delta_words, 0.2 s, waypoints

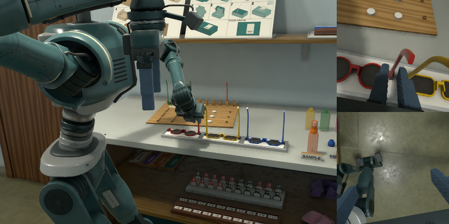R -38 166 621, 0 100 0, -7 0 -100, 110. L 96 481 1344, 29 69 66, 92 0 -40, 14. Base. Camera 1365, -1 31 95, 100 5 0

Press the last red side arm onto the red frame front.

R down 1 tipaway 0 L left 60 up 20 away 20 ccw 1 B500500500
